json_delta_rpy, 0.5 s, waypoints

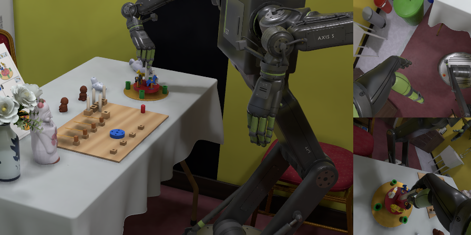R 259 -512 860, 0 4 -100, -36 93 3, 1, tips 14 37 125, 16 60 126, 6 45 62, -11 43 56, -22 42 51. L 140 429 1030, -47 -32 -83, -68 -47 56, 96, tips 15 12 123, 21 -106 124, 4 -106 125, -13 -107 122, -28 -104 102. Base. Camera 721 1685 1635, -24 -88 -41, -97 24 6

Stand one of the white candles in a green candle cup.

{"right": {"position": {"x": 0.1, "y": 0.0, "z": 23.1}, "rotation": {"roll": 0.4, "pitch": -0.4, "yaw": 0.5}, "grip": 0.29, "thumb": {"thumb_x": 1.0, "thumb_y": -18.5, "thumb_z": -0.7}, "index": {"index_x": -0.7, "index_y": 16.0, "index_z": -0.7}, "middle": {"middle_x": 0.0, "middle_y": -0.1, "middle_z": 8.1}, "ring": {"ring_x": 0.1, "ring_y": -2.3, "ring_z": 8.0}, "little": {"little_x": 0.8, "little_y": -2.2, "little_z": 6.6}}, "left": {"position": {"x": 0.2, "y": 0.4, "z": -0.2}, "rotation": {"roll": -0.1, "pitch": 0.1, "yaw": 0.0}}, "base": {"forward": 0.1, "left": 0.1, "turn_left": 0.0}}
